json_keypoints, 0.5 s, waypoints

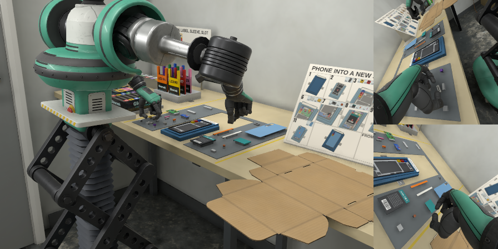R 389 -231 95, 1 0 -100, 90 43 1, 2, tips 17 34 107, 18 60 108, 6 43 75, -10 40 66, -21 39 60. L 329 184 18, 0 0 -100, -36 93 0, 13, tips 18 -27 106, 18 -66 108, 6 -43 74, -10 -41 66, -21 -39 59. Base. Camera -534 -1125 522, 59 74 -32, 78 -63 -1
{"right": {"points": [387.3, -231.5, 215.3, 378.9, -236.0, 95.2, 399.1, -226.3, 95.5], "thumb": [17.4, 34.1, 106.5], "index": [18.3, 59.8, 108.0], "middle": [6.1, 43.3, 74.6], "ring": [-9.9, 40.4, 66.2], "little": [-20.9, 39.4, 59.7]}, "left": {"points": [328.6, 184.5, 137.5, 323.2, 199.7, 17.5, 335.0, 169.3, 17.6], "thumb": [17.9, -27.3, 106.4], "index": [17.6, -66.3, 107.8], "middle": [6.0, -43.5, 73.8], "ring": [-9.9, -40.6, 66.3], "little": [-21.3, -39.1, 59.2]}, "base": [0.0, 0.0, 0.000]}

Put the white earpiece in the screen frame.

{"right": {"points": [387.9, -231.6, 215.3, 379.3, -236.2, 95.2, 400.0, -226.4, 95.5], "thumb": [17.3, 33.4, 106.6], "index": [18.0, 59.3, 108.0], "middle": [6.0, 43.8, 74.4], "ring": [-9.2, 40.4, 66.2], "little": [-20.6, 39.4, 59.8]}, "left": {"points": [328.3, 184.5, 122.1, 322.9, 199.8, 2.1, 334.6, 169.5, 2.1], "thumb": [17.8, -27.1, 106.4], "index": [17.6, -66.2, 107.7], "middle": [6.0, -43.6, 74.0], "ring": [-10.0, -40.6, 66.4], "little": [-21.1, -39.1, 59.1]}, "base": [-0.5, 1.0, 0.000]}
